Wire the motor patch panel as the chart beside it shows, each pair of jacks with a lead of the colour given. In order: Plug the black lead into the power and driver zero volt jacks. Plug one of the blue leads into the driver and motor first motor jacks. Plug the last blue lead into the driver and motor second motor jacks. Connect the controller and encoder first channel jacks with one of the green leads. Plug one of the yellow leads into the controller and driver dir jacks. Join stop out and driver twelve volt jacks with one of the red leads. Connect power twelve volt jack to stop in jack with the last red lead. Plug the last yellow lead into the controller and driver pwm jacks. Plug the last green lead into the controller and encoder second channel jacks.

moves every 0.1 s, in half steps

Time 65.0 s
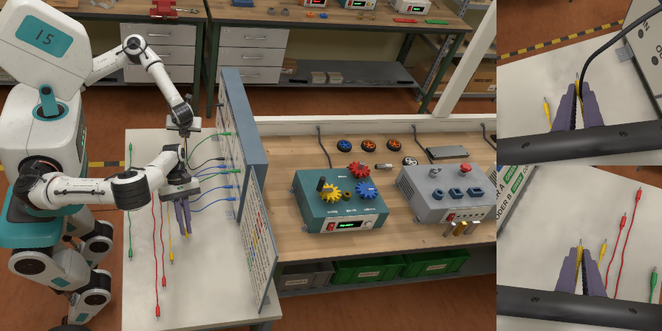C543 R487783460524584451408504462010e453699426 L475780581502583556600498500011e427697596

R459484502510486493500 L442490482499506498500
R450486502513482494500 L409500482e477476520
R445488502514482493500 L396506484e476476519
R445488502516482492500 L397506486501500502500
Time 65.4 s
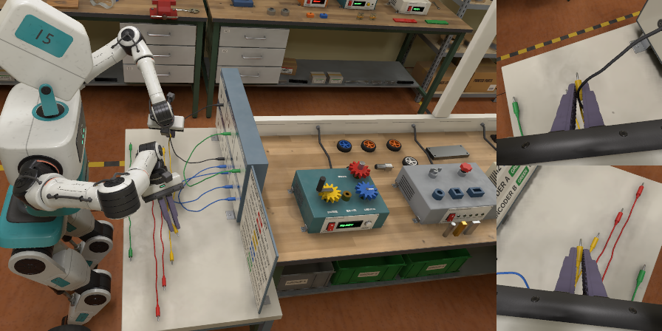C543 R476780461535586463414514451010e448696416 L458779577505583555600496497011e422692600

R456484510514482493500 L417500485499504503500
R470476521514480493500 L442494482498510501500
R492468538516478492500e478490473 L470486479496518502500
R510458548519476489500e479490479 L495474476496526502500
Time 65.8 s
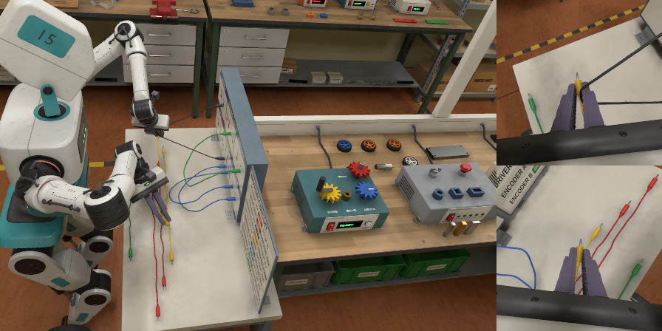C543 R471775466545587480424525440010e442694408 L451776574513583554599493487011e419688602

R521454557519476489500 L517466476496532502500
R526454561519476489500 L535460476497536499500
R528454562519476489500 L550456475496538495500
R530452561521474488500 L559452475495538494500
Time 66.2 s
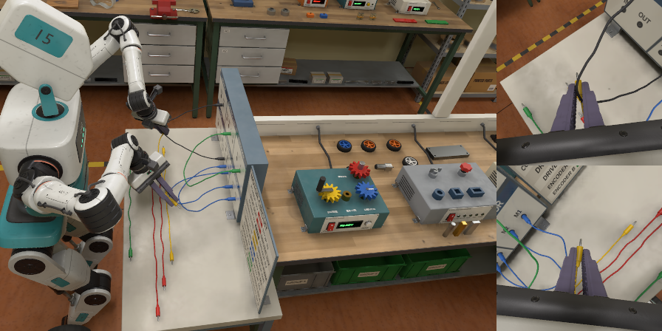C543 R476765479554584501439541432010e440694404 L458767568527584546592491462011e415686604

R531452563522474489500 L562452476496536493500
R530454561522474489500 L561454474496536493500
R528454562519474489500e495506489 L559454475496536493500e484494512
R526452563519476489500e496504493 L557454476496536493500e485496514
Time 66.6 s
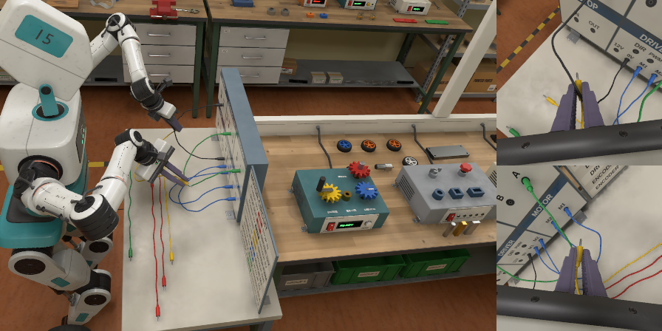C543 R483754493558577525457556429010e438696401 L471757563542584534577486438011e412685607

R526452563521476488500e498510492 L557454476495538494500e488502517
R527454560521474488500 L557454474496538495500
R526454561520474490500 L557454474496536493500
R526460561520476490500 L553460476496534493500
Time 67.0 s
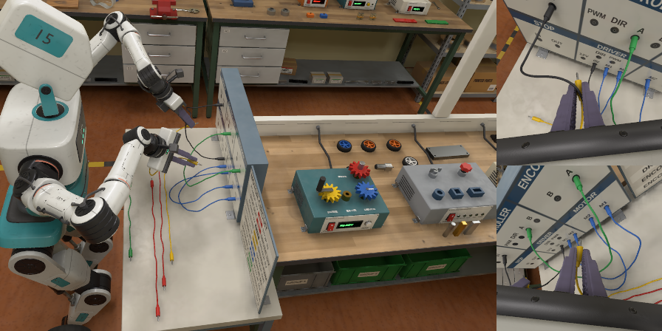C543 R489744506558567547476569432010e439698401 L484747557553583517556481420011e410686610

R524480562517480489500 L547470482497530495500
R521502561515482490500 L539478488497524495500
R519526562513484494500 L531490496497518495500
R519546562511488495500e535528534 L524502499498514496500
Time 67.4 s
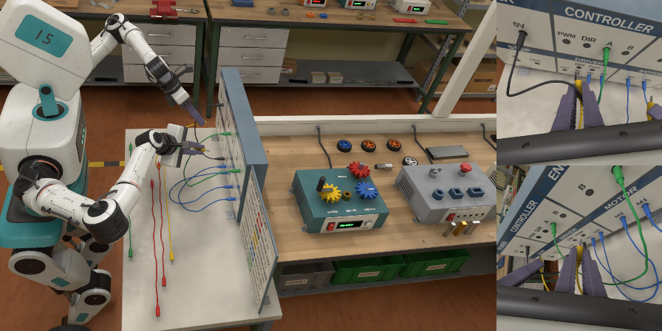C543 R494744520554557562490577437010e445703405 L492742554558581505539477411011e410689613

R518556565509490496500e536532538 L521506501497512499500
R517556563509490496500e537542540 L521506501497512499500
R517556563509490496500e535546541 L521506503499512498500
R517556563508490494500 L521504503498512496500
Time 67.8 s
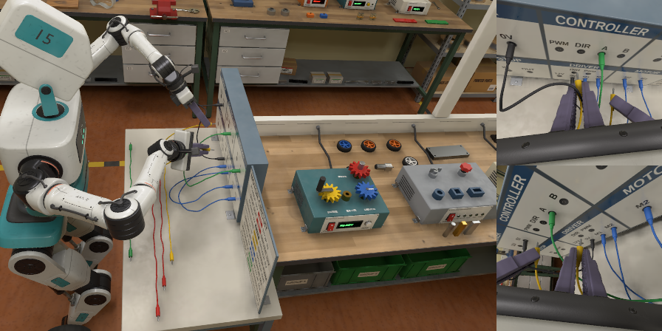C543 R498756535550551570498582442010e453711414 L497743554559581498530476408011e411692615

R518556560508488494500 L521506501498512496500
R518554560511488495500 L521506501499512498500
R517554558509490496500 L521504501499510498500
R516550555507492496500 L518504500499510498500
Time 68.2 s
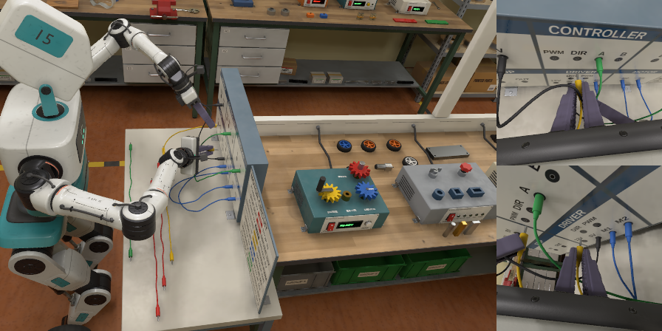C543 R502768548546544577506585448010e459724423 L502744555560580492522475406011e411695616

R511538541507494496500 L512504501499508498500
R508524525505496497500 L507502501499506498500
R503512512 L504500500
hold
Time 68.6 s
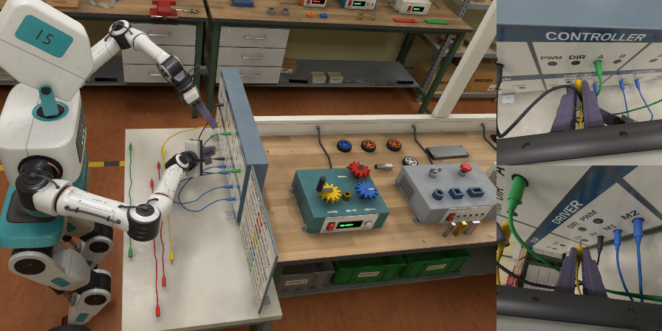C543 R504774555544541580509587451010e460732428 L504745555561579489517474405011e412697617

hold
hold
R500500500
hold
